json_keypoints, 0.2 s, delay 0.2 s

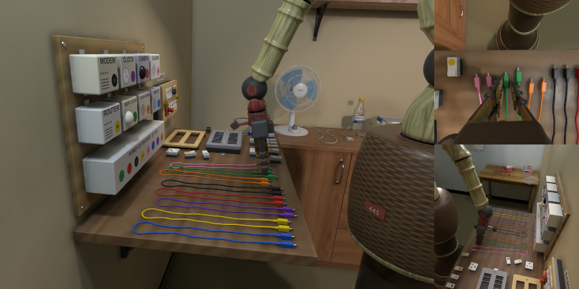R 337 -338 24, -18 9 -98, 45 89 0, 18. Base. Camera 859 451 405, -38 -87 -31, -92 38 4
{"arm": {"points": [358.8, -348.6, 141.6, 328.7, -354.6, 24.1, 345.6, -320.9, 24.1]}, "base": [0.0, 0.0, 0.000]}

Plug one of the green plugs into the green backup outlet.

{"arm": {"points": [358.9, -348.7, 141.7, 332.8, -346.7, 24.2, 341.7, -328.9, 24.2]}, "base": [0.1, 0.0, 0.000]}
